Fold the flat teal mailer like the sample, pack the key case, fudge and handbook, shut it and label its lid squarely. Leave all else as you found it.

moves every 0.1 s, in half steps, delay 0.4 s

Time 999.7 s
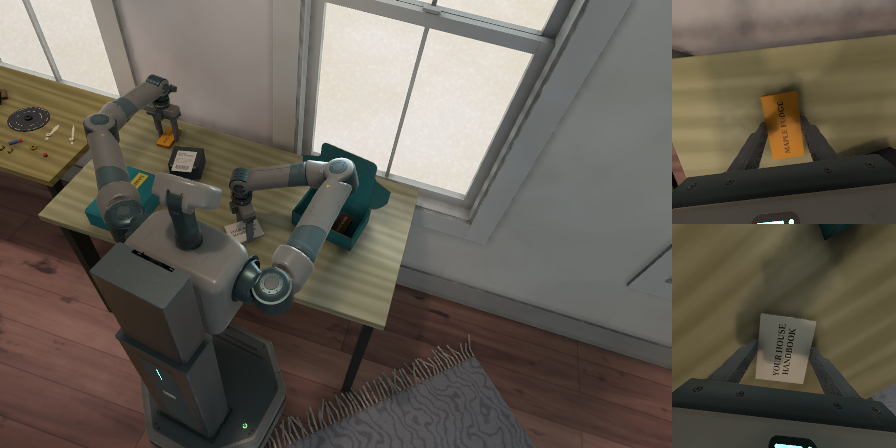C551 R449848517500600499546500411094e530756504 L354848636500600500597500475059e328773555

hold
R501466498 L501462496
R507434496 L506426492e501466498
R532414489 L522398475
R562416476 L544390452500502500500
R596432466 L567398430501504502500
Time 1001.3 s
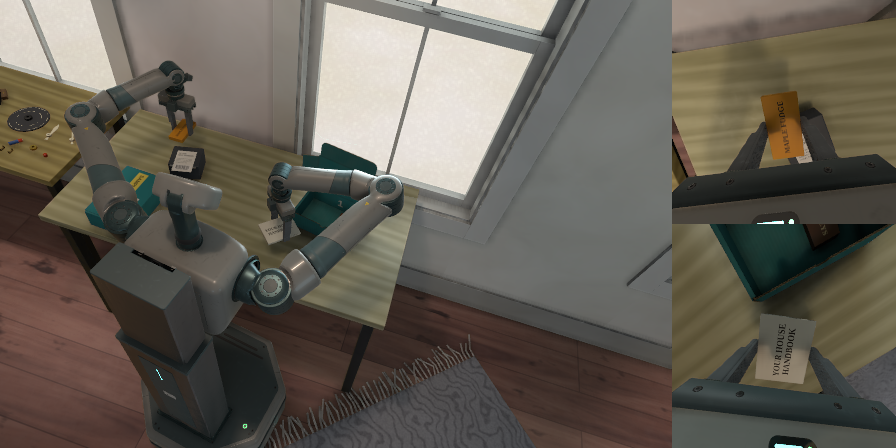C551 R485828505500600500546500411094e562745478 L379815612500600501596500471059e321759550

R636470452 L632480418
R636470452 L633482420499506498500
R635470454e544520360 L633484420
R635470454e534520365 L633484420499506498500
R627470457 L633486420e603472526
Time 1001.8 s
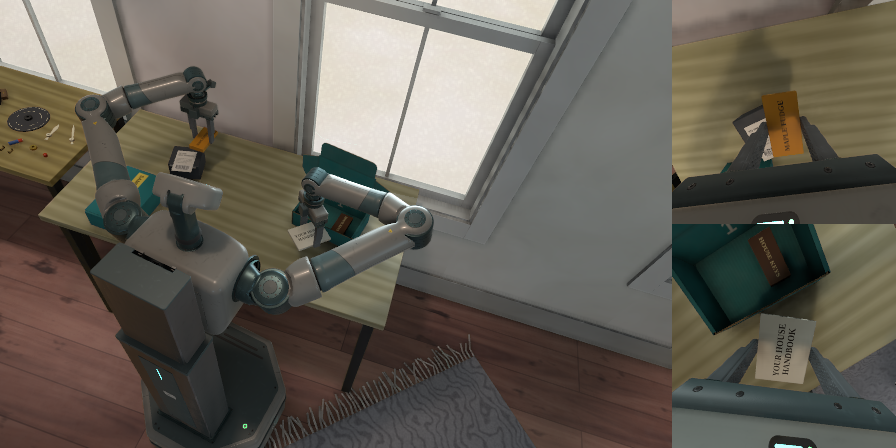C551 R515821496499600500546500411094e582747444 L407809594499600500595501468059e332753555

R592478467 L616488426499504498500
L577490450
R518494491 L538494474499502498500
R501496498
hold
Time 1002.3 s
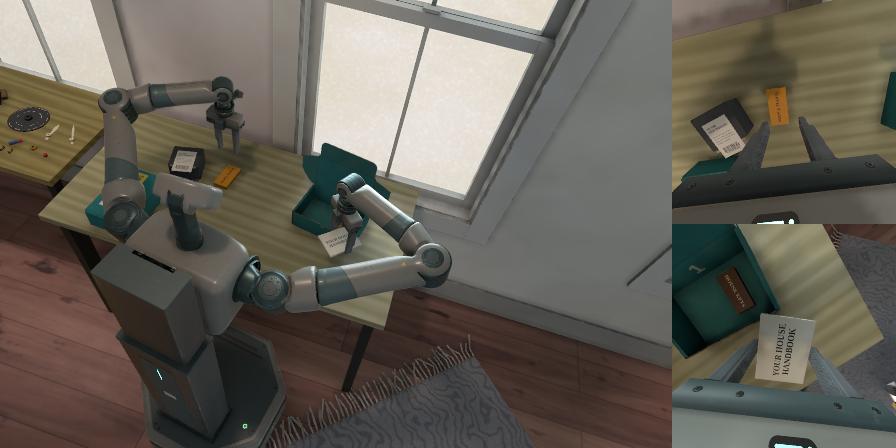C551 R540816487499600500546500411094e589751418 L433806578499600500594501465054e350748560

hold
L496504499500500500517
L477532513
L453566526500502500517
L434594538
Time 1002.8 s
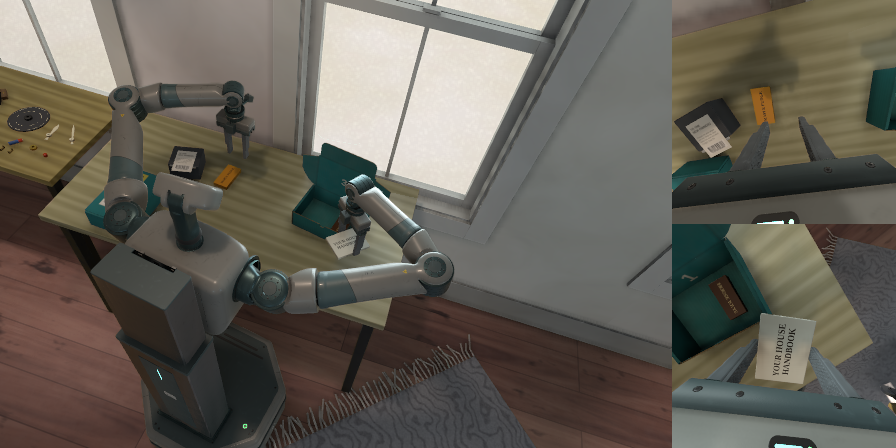C551 R543815486500600499546499411094e590751416 L438806575500600500593500464054e354747561

L429608542500504500504
L436616537e451560496
L452624527500502500496
L469630515
L483630507
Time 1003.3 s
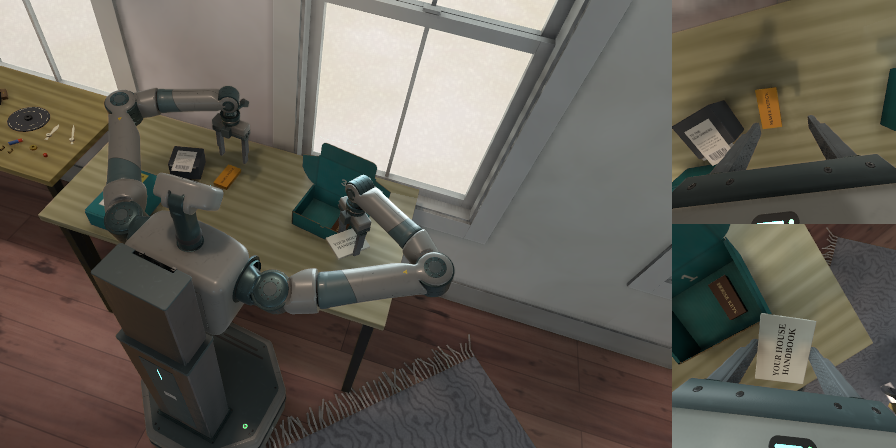C551 R543815486500600500546500411094e590751416 L431816579500600500593500463092e349752561

R499498498 L492606502
L498576499
L499540498502500499500
L499518496502500499497
L499504498502500499497
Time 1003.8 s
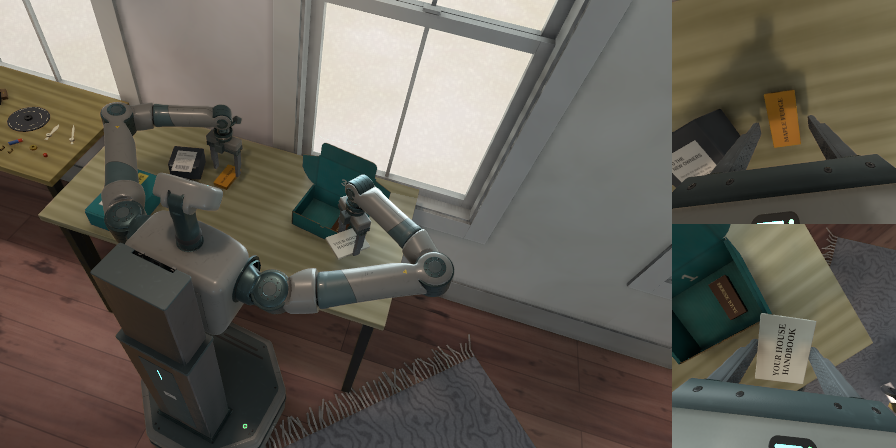C551 R543815486500600500546500411094e590751416 L424841584500600499592500462088e342764560

L498500499500500500496
L498498499500500500496
hold
L499498498500500500496
hold
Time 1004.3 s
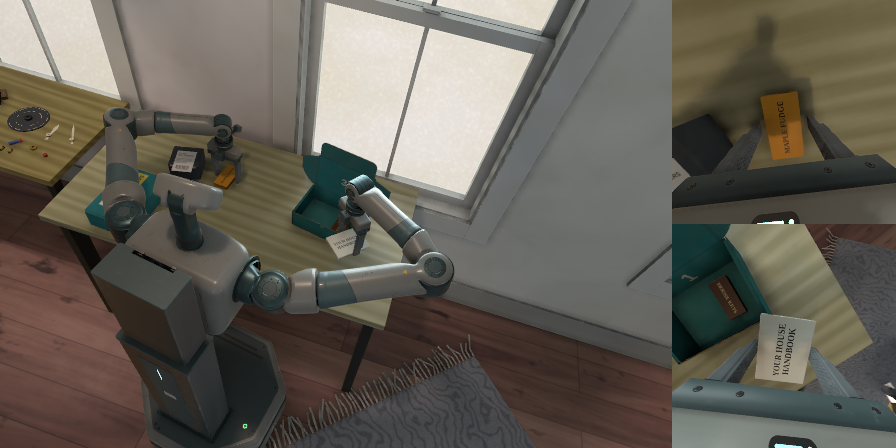C551 R543815486500600500546500411094e590751416 L424848584500600500593500462084e342769561

L499498498500500500496
hold
L499498498500500500495
hold
hold
